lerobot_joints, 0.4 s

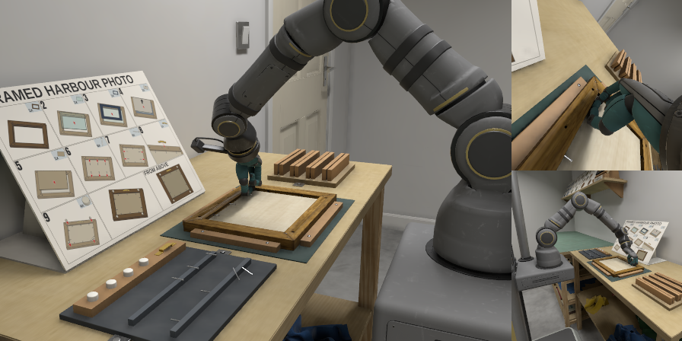R joints 2 39 -11 93 -41 49 107, 507 -189 13, -1 0 -100, 0 -100 0, 0, tips 15 34 91, 17 44 92, 5 38 54. Torso joints 539. Base. Camera 88 725 352, 39 -88 -27, -91 -40 0
{"j1.pos": 2.2, "j2.pos": 39.4, "j3.pos": -11.0, "j4.pos": 93.0, "j5.pos": -40.7, "j6.pos": 49.2, "j7.pos": 107.0, "grip.pos": 0, "thumb_x.pos": 14.9, "thumb_y.pos": 33.8, "thumb_z.pos": 90.5, "index_x.pos": 16.6, "index_y.pos": 43.8, "index_z.pos": 91.8, "middle_x.pos": 5.3, "middle_y.pos": 37.7, "middle_z.pos": 54.1, "t1.pos": 539.3, "forward.pos": 0.0, "left.pos": 0.0, "turn_left.pos": 0.0}

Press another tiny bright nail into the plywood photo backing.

{"j1.pos": 2.0, "j2.pos": 39.9, "j3.pos": -11.1, "j4.pos": 92.4, "j5.pos": -40.8, "j6.pos": 49.0, "j7.pos": 107.6, "grip.pos": 0, "thumb_x.pos": 15.6, "thumb_y.pos": 38.0, "thumb_z.pos": 88.2, "index_x.pos": 17.2, "index_y.pos": 40.1, "index_z.pos": 89.1, "middle_x.pos": 5.3, "middle_y.pos": 37.7, "middle_z.pos": 54.0, "t1.pos": 539.2, "forward.pos": 0.0, "left.pos": 0.0, "turn_left.pos": 0.0}
